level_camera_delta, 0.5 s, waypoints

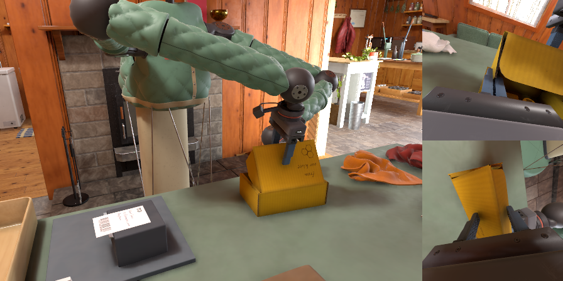R 194 316 780, -7 97 25, -28 -26 92, 61. L 294 369 819, 34 11 -93, -94 -5 -35, 2. Base. Camera 470, 0 33 94, 100 1 0

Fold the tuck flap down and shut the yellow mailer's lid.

R500505499503502501499 L497498510500500500514
